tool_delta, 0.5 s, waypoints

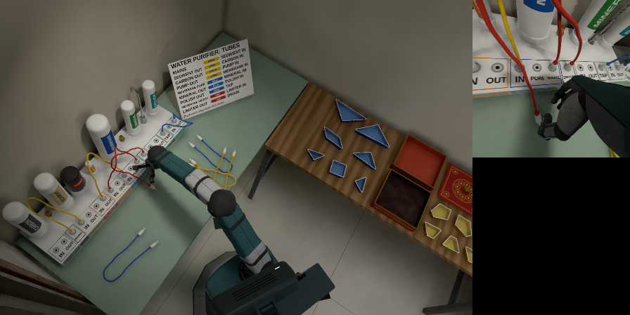R -211 1514 644, -3 89 -46, -23 44 87, 15, tips 17 25 106, 17 66 107, 6 44 74. Base. Camera 1580, 10 89 45, 99 -11 0

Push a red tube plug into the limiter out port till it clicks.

R487506549495487477502t500500500i500502501m499500501 B500500500
